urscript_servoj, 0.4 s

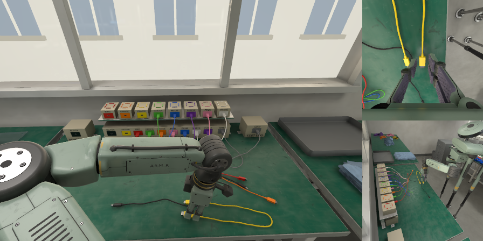R joints -74 106 86 138 -101 -89 -159, 540 58 43, -2 16 -99, -99 -10 0, 27. Torso joints 595. Base. Camera 243 22 566, 82 21 -54, 25 -97 0
servoj([-1.2970, 1.8576, 1.5052, 2.4114, -1.7582, -1.5510, -2.7789])
rq_move(197)
set_torso([0.595])
set_base([0.000, 0.000, 0.0000])

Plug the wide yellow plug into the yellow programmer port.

servoj([-1.2843, 1.8302, 1.5710, 2.4200, -1.6909, -1.5266, -2.7953])
set_base([0.000, 0.000, 0.0001])
